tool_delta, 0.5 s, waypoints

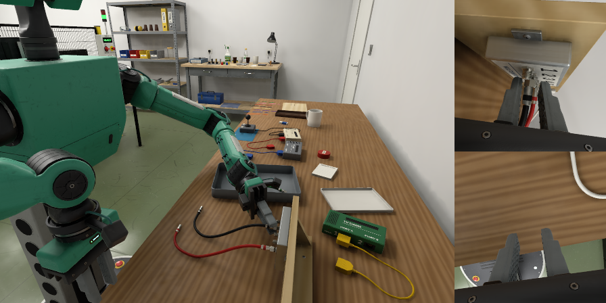R -212 385 299, 9 100 -3, -33 0 -94, 26. L 109 428 499, 32 18 -93, -7 -97 -21, 19. Base. Camera 511, 0 41 91, 100 0 0

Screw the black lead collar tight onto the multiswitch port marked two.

R500500500500500500500 L499499502515500511488 B500500500
